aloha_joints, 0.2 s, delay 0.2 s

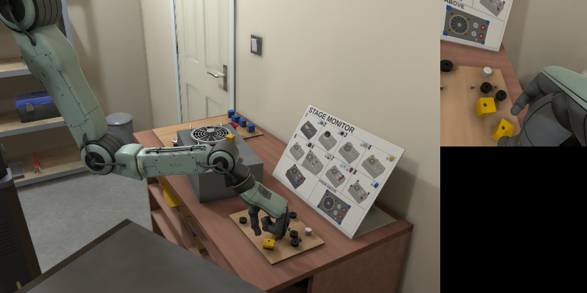R joints 47 13 87 -3 -63 4, 498 -426 65, 0 0 -100, 64 -77 0, 24, tips 20 26 149, 20 86 150, 8 52 90, -13 48 80. Torso joints 794. Base. Camera -69 -1046 747, 49 75 -45, 83 -56 -2
[0.814, 0.233, 1.515, -0.044, -1.105, 0.069, 0.21, 0.020, 0.026, 0.149, 0.020, 0.086, 0.150, 0.008, 0.052, 0.090, -0.013, 0.048, 0.080, 0.794, 0.000, 0.000, 0.000]

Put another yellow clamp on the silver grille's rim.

[0.809, 0.234, 1.444, -0.050, -1.035, 0.079, 0.18, 0.020, 0.029, 0.149, 0.020, 0.083, 0.150, 0.007, 0.053, 0.090, -0.013, 0.048, 0.080, 0.794, 0.000, 0.000, 0.000]
